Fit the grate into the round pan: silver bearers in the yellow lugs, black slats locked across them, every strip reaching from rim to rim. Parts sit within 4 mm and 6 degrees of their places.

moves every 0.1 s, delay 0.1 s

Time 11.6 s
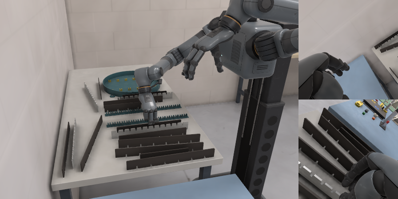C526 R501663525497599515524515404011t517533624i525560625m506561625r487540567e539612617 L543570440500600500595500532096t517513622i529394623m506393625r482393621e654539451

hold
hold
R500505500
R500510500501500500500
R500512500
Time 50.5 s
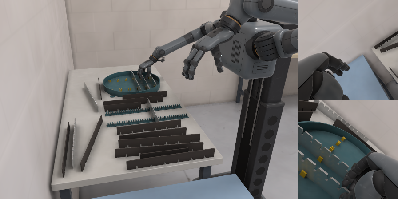C526 R491669686490599497404490473010t517533623i525560625m506560624r487540562e600586690 L544570440500600500595500532096t517513622i529394623m506393625r482393621e654539451

R500484500r500500504
R501478500e502481503
R501475496e502478503
R502480481e504482502
R504487464501500499500e504488501
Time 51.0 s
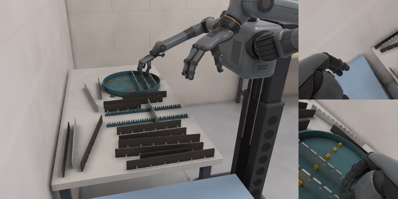C526 R492659684490599497404490473011t517533623i525560625m506561624r487540566e601579691 L544570441500600500595500532096t517513622i529394623m506393625r482393621e654539451

R505493453e506502500
R506498448500501499500
R506499447500501499500
R506498447500500499500
R506499447500500499500
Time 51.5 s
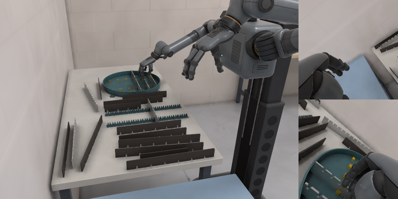C526 R494657660492600498404492473011t517533623i525560625m506561624r487540566e605584691 L544570440500600500595500532096t517513622i529394623m506393625r482393621e654539451

R506500446500500499500
R506499447500500499500
R507499447500500498500
R507499446
R506499447500500499500
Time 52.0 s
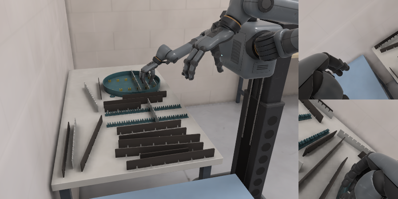C526 R498657628495600500404495474011t517533623i525560625m506561624r487540566e600598686 L544570440500600500595500532096t517513622i529394623m506393625r482393621e654539451

R506500448500500499500
R507500447500500498500
R507499446
R507499447500500499500
R507499447501500498500
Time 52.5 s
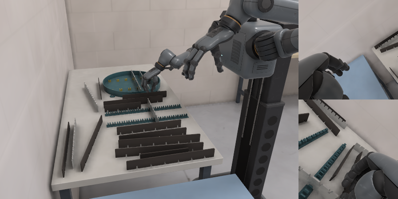C526 R502657602497600500403497475011t517533623i525560625m506561624r487540566e587614676 L544570440500600500595500532096t517513622i529394623m506393625r482393621e654539451

R506500448e471521467
R506502451500500499500e475518467
R506505458500500499500
R504511474
R502514490
